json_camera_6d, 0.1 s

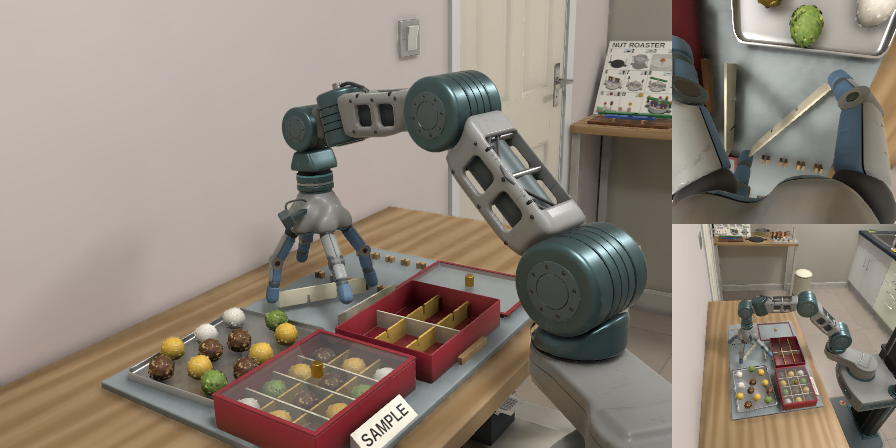R -22 100 1239, 6 97 24, -31 -21 93, 160, tips 0 -126 136, 85 0 160, 0 124 137, -85 0 160. Base. Camera 520, -5 -95 -30
{"arm": {"position": [-0.022, 0.100, 1.239], "rotation": [-0.949, 0.133, -0.285, -0.308, -0.206, 0.929], "gripper": 0.160, "thumb": [0.000, -0.126, 0.136], "index": [0.085, 0.000, 0.160], "middle": [0.000, 0.124, 0.137], "ring": [-0.085, 0.000, 0.160]}, "base": [0.000, 0.000, 0.000]}

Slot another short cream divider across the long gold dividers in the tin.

{"arm": {"position": [-0.024, 0.078, 1.232], "rotation": [-0.949, 0.133, -0.286, -0.308, -0.206, 0.929], "gripper": 0.160, "thumb": [0.000, -0.127, 0.135], "index": [0.081, 0.000, 0.161], "middle": [0.000, 0.126, 0.135], "ring": [-0.081, 0.000, 0.162]}, "base": [0.000, 0.000, 0.000]}
